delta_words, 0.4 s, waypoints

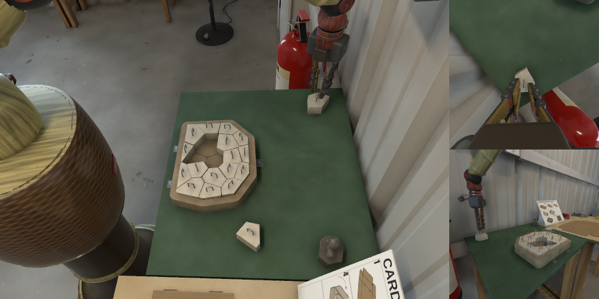R 214 699 736, -1 100 0, -83 -1 56, 18. Base. Camera 780, -7 80 60, 100 9 0

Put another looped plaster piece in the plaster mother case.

R right 1 down 12 cw 2 B500500500
